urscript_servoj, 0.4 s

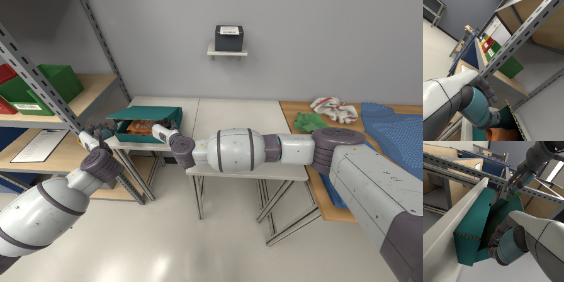R joints 93 20 -97 104 -25 -54 21, 765 191 102, 97 -6 -24, 10 98 14, 0, tips 22 50 152, 30 67 153, 6 70 154. L joints 30 53 -20 123 -24 -74 159, 710 440 126, 96 -7 -27, -6 -100 2, 23, tips 21 -36 153, 30 -80 155, 6 -79 154. Torso joints 433. Base. Head 0 48. Camera 216 0 585, 67 0 -74, 0 -100 0
servoj([1.6260, 0.3556, -1.6844, 1.8211, -0.4289, -0.9397, 0.3656]) # right
rq_move(255) # right
set_thumb([0.022, 0.050, 0.152]) # right
set_index([0.030, 0.067, 0.153]) # right
set_middle([0.006, 0.070, 0.154]) # right
servoj([0.5167, 0.9191, -0.3422, 2.1416, -0.4103, -1.2917, 2.7820]) # left
rq_move(206) # left
set_thumb([0.021, -0.036, 0.153]) # left
set_index([0.030, -0.080, 0.155]) # left
set_middle([0.006, -0.079, 0.154]) # left
set_torso([0.433])
set_base([0.000, 0.000, 0.0000])
set_head([0.0005, 0.8389])

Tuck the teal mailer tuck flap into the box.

servoj([1.6233, 0.3542, -1.6846, 1.8182, -0.4296, -0.9404, 0.3671]) # right
set_thumb([0.025, 0.064, 0.147]) # right
set_index([0.029, 0.058, 0.150]) # right
set_middle([0.006, 0.066, 0.152]) # right
servoj([0.3792, 0.9317, -0.1969, 2.2273, -0.3751, -1.2221, 2.6131]) # left
rq_move(201) # left
set_middle([0.006, -0.082, 0.154]) # left
